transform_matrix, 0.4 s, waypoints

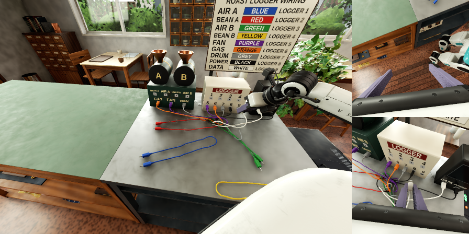R 406 -553 943, 57 -22 -79, -36 -93 -1, 17. L 327 392 1021, 16 -20 -97, -77 -64 0, 128. Base. Head -29 40. Camera 144 -41 1302, 67 -37 -64, -49 -87 0
right matrix: 0.737 -0.364 0.570 0.406 -0.292 -0.931 -0.218 -0.553 0.610 -0.006 -0.792 0.943; gripper: 0.017
left matrix: 0.617 -0.769 0.164 0.327 -0.743 -0.639 -0.201 0.392 0.259 0.002 -0.966 1.021; gripper: 0.128
base: 0.000 0.000 0.000
head: -0.506 0.700

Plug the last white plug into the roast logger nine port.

right matrix: 0.639 -0.585 0.499 0.427 -0.462 -0.811 -0.359 -0.597 0.615 -0.001 -0.789 0.911; gripper: 0.000
